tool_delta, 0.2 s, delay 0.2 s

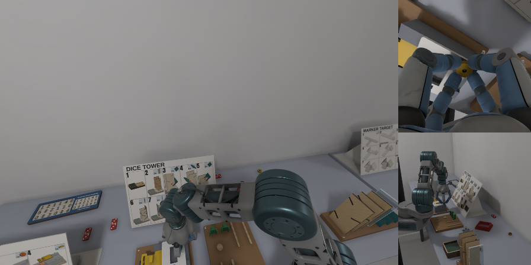R -73 692 234, 0 100 0, 100 0 -5, 20, tips 0 -20 156, 20 0 156, 0 19 157, -20 0 156. Base. Camera 777, 0 58 81, 100 0 0

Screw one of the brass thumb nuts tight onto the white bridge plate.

R500500499500500502502t500498500i502500500m500502500r498500500 B500500500
